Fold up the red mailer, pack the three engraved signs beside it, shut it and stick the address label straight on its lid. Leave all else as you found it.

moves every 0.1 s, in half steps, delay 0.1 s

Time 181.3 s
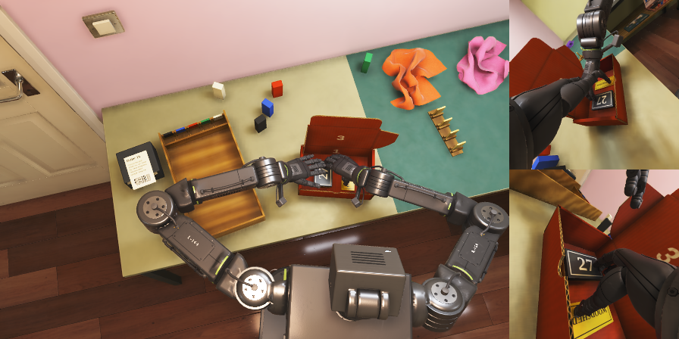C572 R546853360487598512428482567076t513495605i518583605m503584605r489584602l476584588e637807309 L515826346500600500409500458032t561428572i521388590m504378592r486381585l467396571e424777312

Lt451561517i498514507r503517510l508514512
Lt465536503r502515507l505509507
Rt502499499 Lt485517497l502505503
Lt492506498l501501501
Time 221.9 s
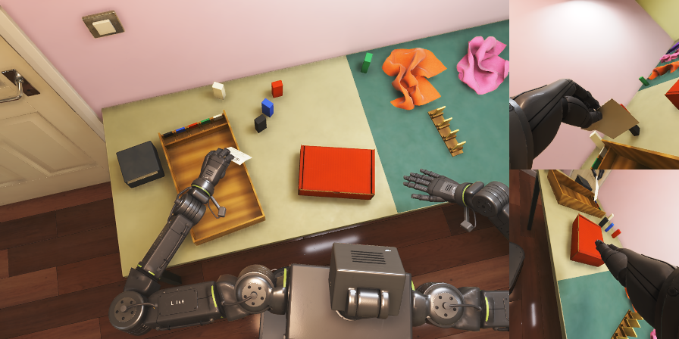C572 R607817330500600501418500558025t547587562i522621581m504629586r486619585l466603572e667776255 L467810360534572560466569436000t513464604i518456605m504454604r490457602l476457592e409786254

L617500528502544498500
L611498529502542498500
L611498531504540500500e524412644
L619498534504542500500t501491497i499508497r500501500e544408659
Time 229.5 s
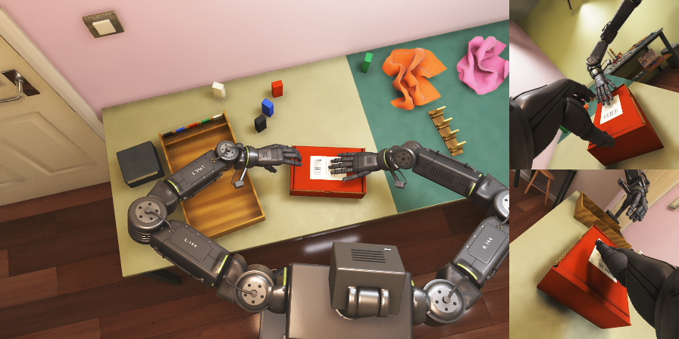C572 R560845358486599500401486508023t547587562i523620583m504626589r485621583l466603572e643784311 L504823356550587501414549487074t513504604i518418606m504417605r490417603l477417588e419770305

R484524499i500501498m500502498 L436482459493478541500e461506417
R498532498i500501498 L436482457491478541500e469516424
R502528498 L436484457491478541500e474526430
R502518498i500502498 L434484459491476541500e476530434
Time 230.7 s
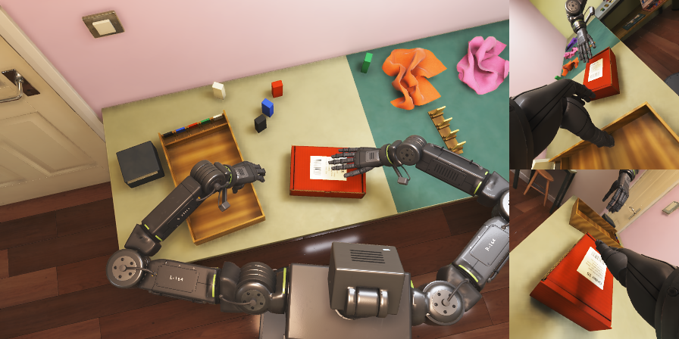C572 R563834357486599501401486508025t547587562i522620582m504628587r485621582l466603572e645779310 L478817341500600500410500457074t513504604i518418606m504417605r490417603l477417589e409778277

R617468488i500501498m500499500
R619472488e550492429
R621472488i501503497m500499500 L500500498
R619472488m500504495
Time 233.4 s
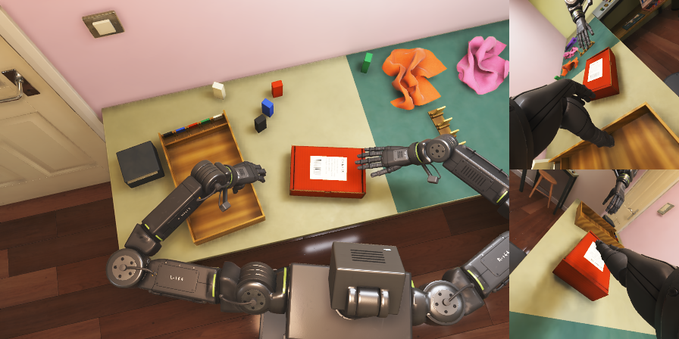C572 R577831356487599500401487507024t547587562i523621581m504626589r485621582l466603572e652778301 L478817341500600500409500458074t513504604i518418606m504417605r490417603l477417589e409777277

R376540508502498502500e430508574
R392556507m500499500
R414572505m500503496
R448570500
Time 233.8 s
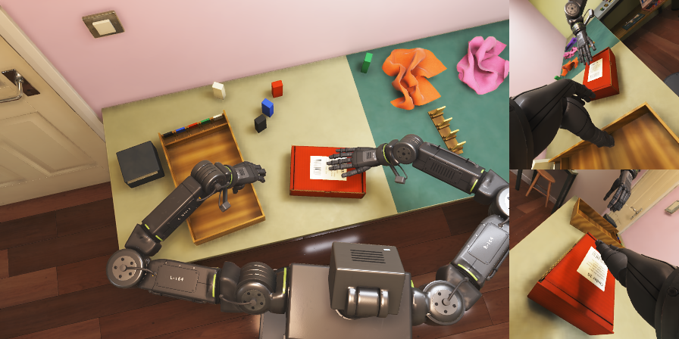C572 R557838358486599500401486506023t547587562i523621581m504625590r485621582l466603572e641780313 L478817341500600500409500458074t513504604i518418606m504417605r490417603l477417589e409777277

R476554500
R498540498m500503496
R508532497m500499500
R510524497m500501498
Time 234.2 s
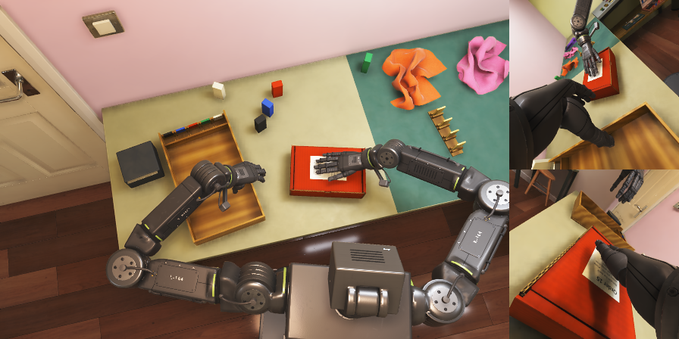C572 R550848359486599500401486506024t547587562i523621581m504627588r485621582l466603572e636785317 L478817341500600500409500458074t513504604i518418606m504417605r490417603l477417589e409777277

R508516497500500498500m500501499
hold
Rm501498502r500499502
Rm501498502r500499502
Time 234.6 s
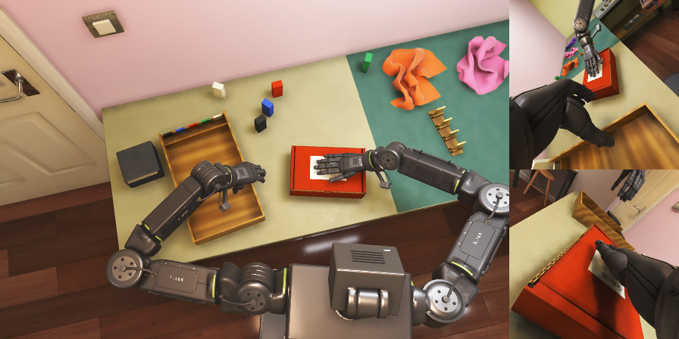C572 R551850359484599501401484506027t547587562i523622580m503632582r485623579l466603572e637787316 L478817341500600500409500458074t513504604i518418606m504417605r490417603l477417589e409777277

Rr500497504
Ri499498502m501497503r500498502
Rm501496503r500498502
R500500498i499498503m501496504r500497503
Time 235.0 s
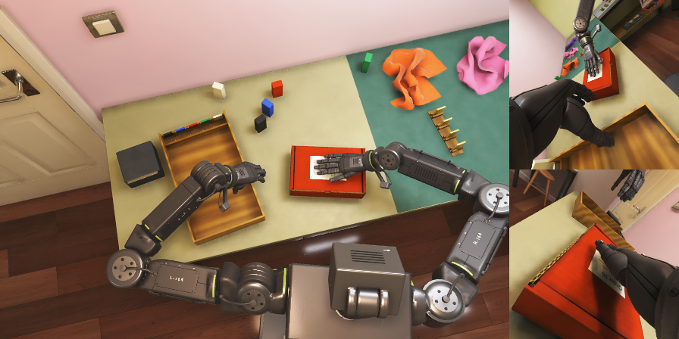C572 R551850359484599501401484506027t547587562i523622580m503632582r485624579l466603572e637787316 L478817341500600500409500458074t513504604i518418606m504417605r490417603l477417589e409777277

R496488498i499498503m501496504r500496505
R494476501m501496503
R494466501m501497501r500497504
R504444500i500501499m501499499r500499501e504460502
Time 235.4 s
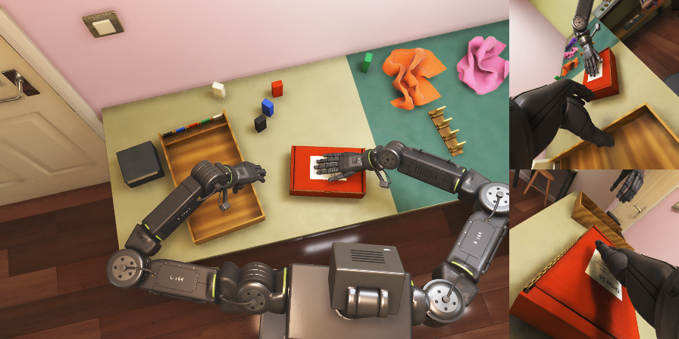C572 R550848359485599501401485506024t547587562i522620583m504628587r485620584l466603572e636786317 L478817341500600500409500458074t513504604i518418606m504417605r490417603l477417589e409777277

R518416496i501501498m500501497r500501498e519448490
R548408494m499501500r500502497e538450473
R584424493i501501498m499499502r500502498e558466451
R614446490i500502498m500500501e567482436
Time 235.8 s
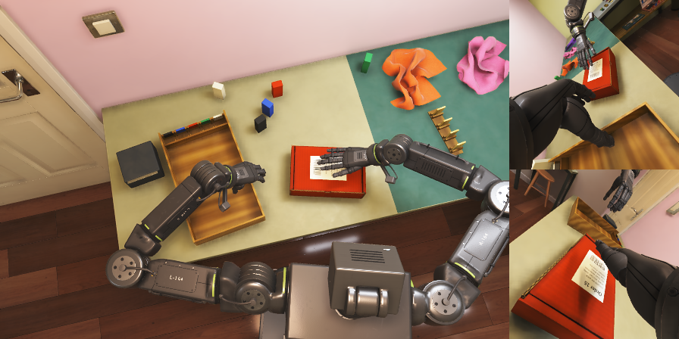C572 R554836358486599501401486506024t547587562i522619583m504629585r485621582l466603572e639779315 L478817341500600500409500458074t513504604i518418606m504417605r490417603l477417589e409777277

R632464489
R638470488i500501498m500501499
R638474488i500501498
R638474488i500500499e550494428
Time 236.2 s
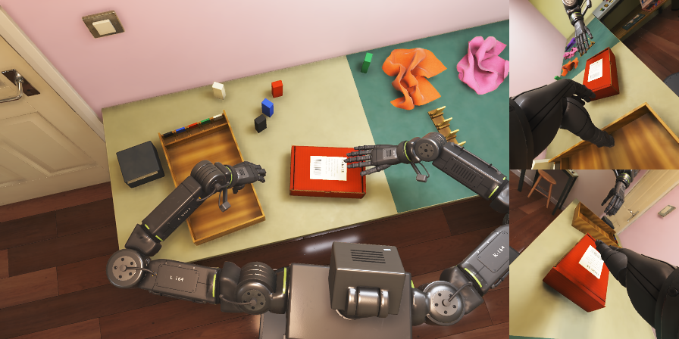C572 R575829357486599501401486506025t547587562i522620582m504629586r485622582l466603572e650777304 L478817341500600500409500458074t513504604i518418606m504417605r490417603l477417589e409777277

R638474490
R616478490i500500501
R574488494
hold
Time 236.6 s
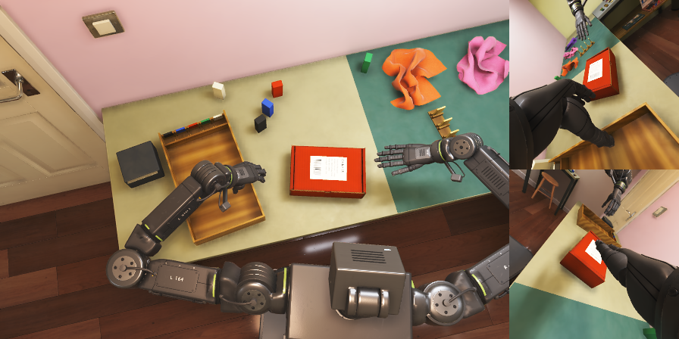C572 R595825356486599501401486506026t547587562i522621581m504629586r485622582l466603572e658777292 L478817341500600500409500458074t513504604i518418606m504417605r490417603l477417589e409777277

Ri500500499
hold
R502498498
Ri500501499
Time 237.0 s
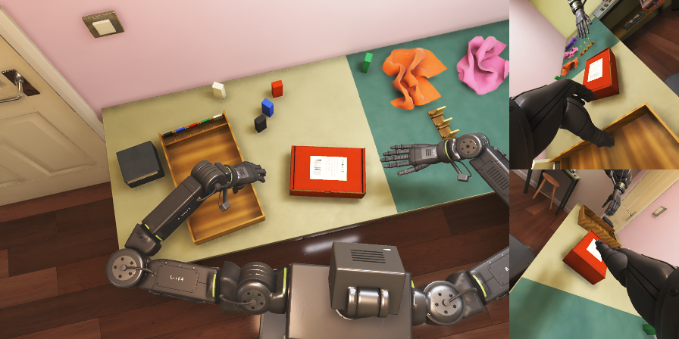C572 R597825356486599500401486506025t547587562i522620583m504629586r485622582l466603572e659777291 L478817341500600500409500458074t513504604i518418606m504417605r490417603l477417589e409777277

Ri500502498
Ri500501498
Ri500502498
Ri500500499
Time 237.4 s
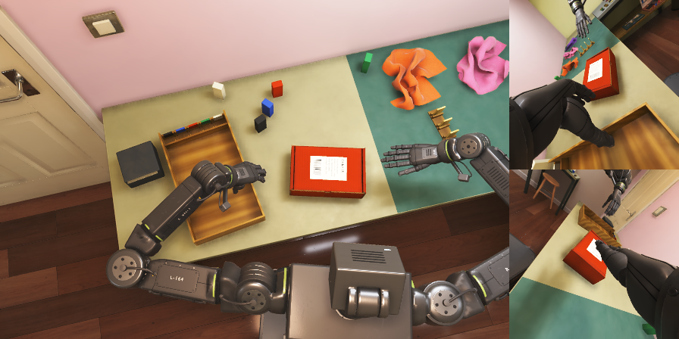C572 R598825356486599500401486506025t547587562i522621582m504629586r485622582l466603572e659777291 L478817341500600500409500458074t513504604i518418606m504417605r490417603l477417589e409777277

Ri500499500
Ri500499501
hold
hold
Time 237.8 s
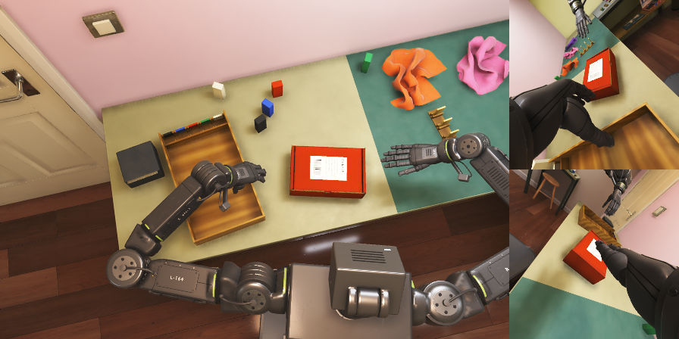C572 R598825356486599500401486506025t547587562i522620581m504629586r485622582l466603572e659777291 L478817341500600500409500458074t513504604i518418606m504417605r490417603l477417588e409777277

hold
hold
hold
hold
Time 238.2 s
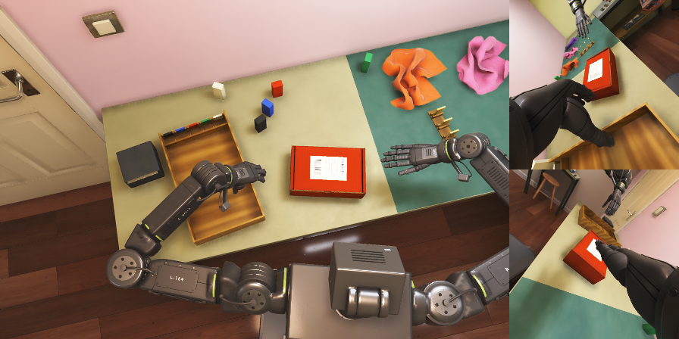C572 R598825356486599500401486506025t547587562i522620581m504629586r485622582l466603572e659777291 L478817341500600500409500458074t513504604i518418606m504417605r490417603l477417589e409777277

done
